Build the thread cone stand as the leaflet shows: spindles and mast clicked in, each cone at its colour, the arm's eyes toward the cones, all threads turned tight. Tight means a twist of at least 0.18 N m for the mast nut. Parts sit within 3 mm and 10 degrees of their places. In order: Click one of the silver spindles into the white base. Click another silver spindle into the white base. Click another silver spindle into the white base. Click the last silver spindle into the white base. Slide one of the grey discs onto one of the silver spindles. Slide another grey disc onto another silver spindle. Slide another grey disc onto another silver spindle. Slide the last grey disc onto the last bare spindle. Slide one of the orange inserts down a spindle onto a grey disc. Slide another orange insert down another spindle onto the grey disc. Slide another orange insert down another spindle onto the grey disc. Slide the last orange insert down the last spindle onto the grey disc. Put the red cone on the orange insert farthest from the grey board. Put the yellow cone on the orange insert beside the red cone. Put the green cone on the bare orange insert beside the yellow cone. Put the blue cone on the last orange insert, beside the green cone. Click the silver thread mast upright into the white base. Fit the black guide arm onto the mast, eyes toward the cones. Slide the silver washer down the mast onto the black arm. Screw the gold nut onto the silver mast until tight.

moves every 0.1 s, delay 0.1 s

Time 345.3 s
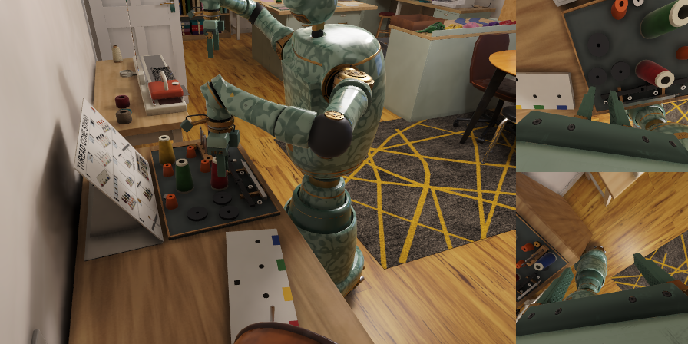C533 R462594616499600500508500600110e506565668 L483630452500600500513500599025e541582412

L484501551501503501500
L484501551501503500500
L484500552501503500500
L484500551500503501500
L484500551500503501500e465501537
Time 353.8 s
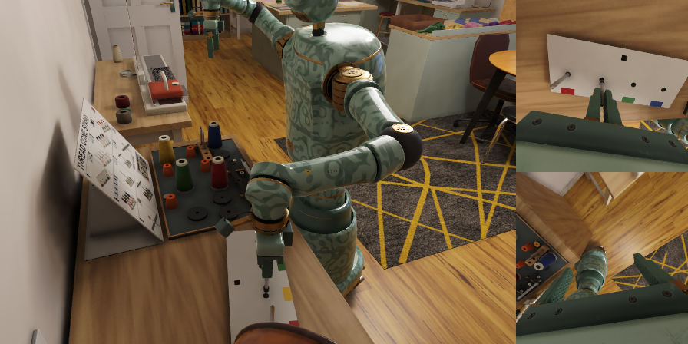C533 R463594616499600500508500600110e506565669 L510642375497600501496499600007e577586406

L500504500
L501505500
L501506500
L500505500
L500505501
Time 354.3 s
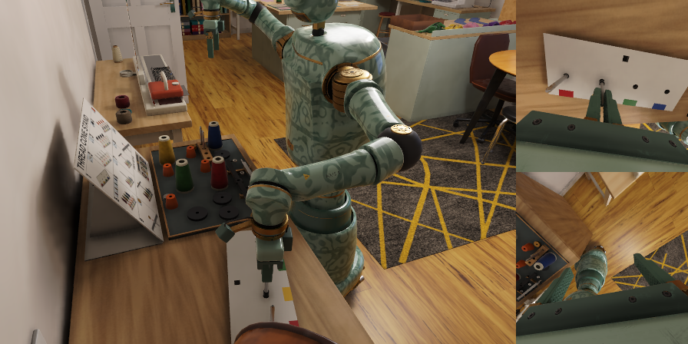C533 R462594616499600500508500600110e506565669 L510645375497600501496499600007e577587406

L500505501
L501505500
L500505500
L500505500
L500505501
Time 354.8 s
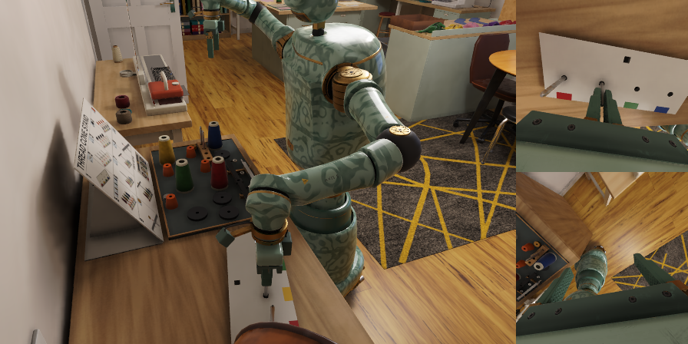C533 R463594616499600500508500600110e506565669 L510648375497600501496499600007e577587406

L500505501
L500507500
L500510500
L500500500500500500500
hold
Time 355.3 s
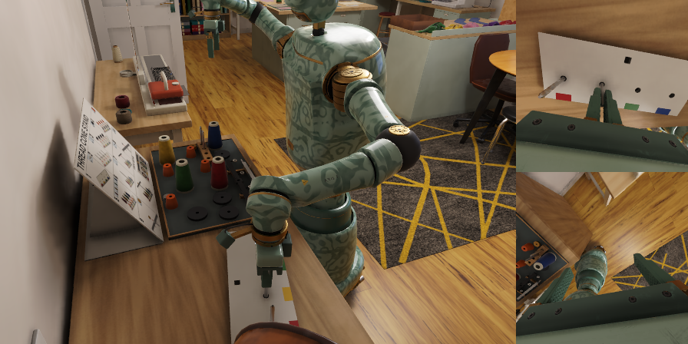C533 R463594616499600500508500600110e506565669 L510649375497600500496500600007e576587406

hold
hold
hold
hold
L500498501
L500497501501500500500
